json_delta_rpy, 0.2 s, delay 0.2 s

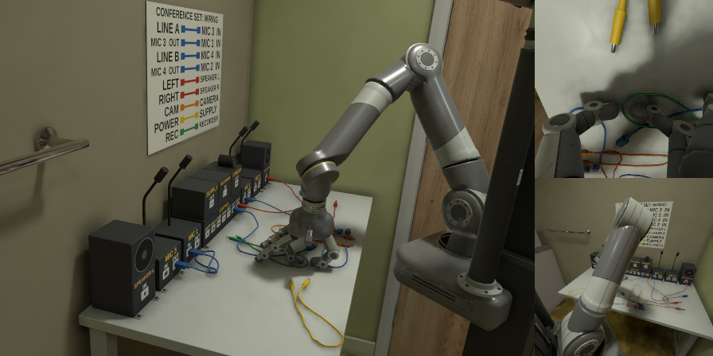R 325 296 4, 13 -12 -98, 77 64 2, 14, tips 0 -20 157, 30 124 157, 0 18 160, -30 125 157. Camera -430 1059 574, 74 -60 -30, -61 -79 7

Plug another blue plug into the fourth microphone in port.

{"arm": {"grip": 0.02, "thumb": {"thumb_x": 0.0, "thumb_y": 4.4, "thumb_z": -2.8}, "index": {"index_x": 0.0, "index_y": -6.0, "index_z": 5.1}, "middle": {"middle_x": 0.0, "middle_y": -6.4, "middle_z": -3.3}, "ring": {"ring_x": 0.0, "ring_y": -7.1, "ring_z": 6.1}}}
